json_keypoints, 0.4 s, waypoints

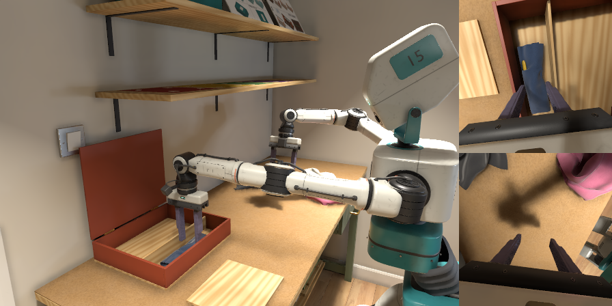R 533 -178 148, -1 24 -97, -100 -1 0, 77. L 644 331 57, -3 0 -100, 100 1 -3, 55. Base. Camera 30 1109 596, 49 -83 -25, -86 -51 -1
{"right": {"points": [533.8, -206.9, 264.6, 581.2, -177.2, 148.0, 484.6, -178.2, 148.4]}, "left": {"points": [646.9, 331.2, 176.6, 681.3, 331.2, 55.6, 606.1, 330.2, 57.6]}, "base": [0.0, 0.0, 0.000]}

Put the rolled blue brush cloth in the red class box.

{"right": {"points": [533.7, -206.8, 264.4, 581.2, -177.1, 147.7, 484.5, -178.2, 148.2]}, "left": {"points": [646.5, 331.8, 142.5, 680.9, 331.6, 21.6, 605.6, 331.1, 23.6]}}
